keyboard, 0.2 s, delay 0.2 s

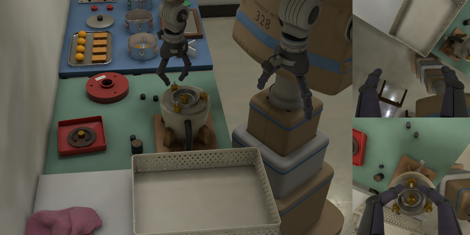R -7 905 1244, 0 100 0, 85 0 52, 32, tips 0 -25 146, 0 24 146. L 256 722 912, 0 100 0, -63 0 78, 126, tips 0 75 146, 0 -74 147. Base. Camera 1103, 0 65 76, 100 0 0

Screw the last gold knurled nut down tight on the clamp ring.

R> d1 r4 s20 e8 z3
